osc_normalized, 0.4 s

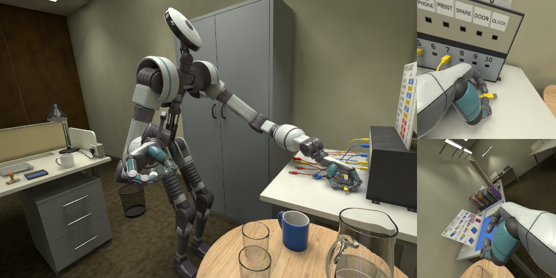R 536 -618 1040, 93 -16 -34, -17 -99 1, 6, tips 24 39 133, 26 77 136, 9 54 93. L 887 60 781, 22 -66 -71, -95 -31 0, 0, tips 24 -45 133, 30 -74 136, 9 -56 79. Base. Camera 909 -915 1251, -58 77 -24, 81 59 -7

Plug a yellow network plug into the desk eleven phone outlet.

[0.000, 0.000, 0.000, 0.000, 0.000, 0.000, 0.89, 0.000, 0.000, 0.000, 0.000, 0.000, 0.000, 0.000, 0.000, 0.000, 0.000, 0.000, 0.000, 0.000, 0.000, 0.000, 1.00, 0.000, 0.000, 0.000, 0.007, 0.010, -0.008, 0.000, 0.000, 0.000, 0.000, 0.000, 0.000]
